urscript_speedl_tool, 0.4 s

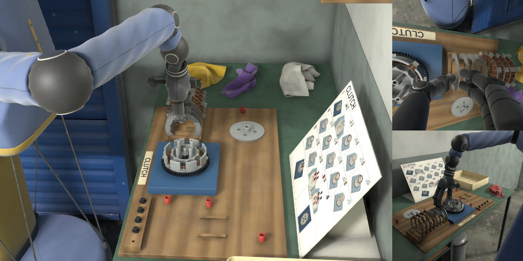R -68 881 1414, 3 95 31, 7 -31 95, 6, tips 0 -15 177, 15 13 178, -15 13 178. Base. Camera 1805, -2 56 83, 100 3 0

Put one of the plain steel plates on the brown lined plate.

speedl(in_tool([0.000, 0.003, 0.000, 0.03, -0.01, 0.02]), a=5)
rq_move(255)
set_thumb([0.000, 0.018, -0.009])
set_index([0.000, -0.011, -0.006])
set_middle([0.000, -0.011, -0.006])
set_base([0.000, 0.000, 0.000])
